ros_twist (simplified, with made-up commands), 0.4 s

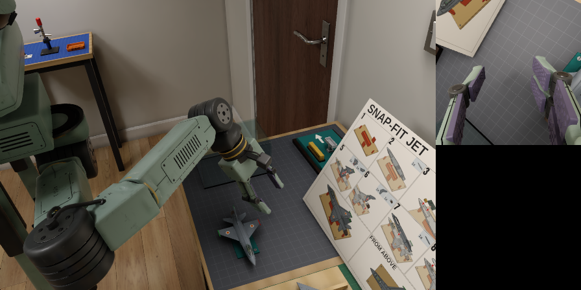R 629 -189 89, 41 -20 -89, -84 -45 -29, 60. Base. Camera 338 -758 715, 24 76 -60, 93 -37 -9

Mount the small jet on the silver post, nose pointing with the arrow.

twist: {linear: {x: -0.175, y: -0.120, z: 0.003}, angular: {x: 0.12, y: 0.56, z: -0.90}}
gripper: {position: 0.060}
cmd_vel: {linear: {x: 0.000, y: 0.000}, angular: {z: 0.000}}
